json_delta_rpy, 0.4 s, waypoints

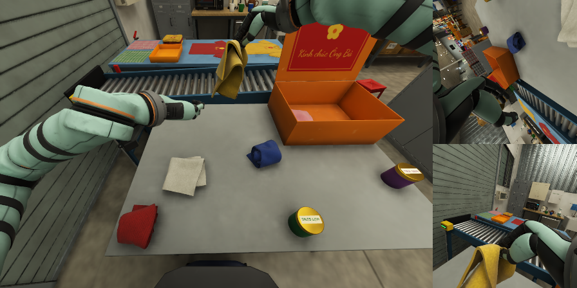R 639 -50 353, 10 63 -77, 97 13 23, 0, tips 7 34 103, 18 43 106, 4 49 107. L 538 82 245, 92 8 -38, -2 99 16, 29, tips 12 -18 104, 17 -60 105, 4 -60 105. Base. Head 0 36. Camera 212 0 475, 64 0 -77, 0 -100 0

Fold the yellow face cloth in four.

{"right": {"position": {"x": -1.7, "y": -2.7, "z": -1.1}, "rotation": {"roll": 6.9, "pitch": 0.2, "yaw": -1.9}, "grip": 0.01, "thumb": {"thumb_x": 10.7, "thumb_y": 36.0, "thumb_z": -22.7}, "index": {"index_x": -3.0, "index_y": -25.7, "index_z": -15.8}, "middle": {"middle_x": -0.1, "middle_y": -16.1, "middle_z": -9.1}}, "left": {"position": {"x": 0.3, "y": -0.2, "z": -0.1}, "grip": 0.37, "thumb": {"thumb_x": -0.2, "thumb_y": 0.3, "thumb_z": 0.0}, "index": {"index_x": 0.0, "index_y": -0.1, "index_z": 0.0}, "middle": {"middle_x": 0.0, "middle_y": -0.8, "middle_z": 0.1}}, "base": {"forward": 0.0, "left": 0.8, "turn_left": 0.0}}
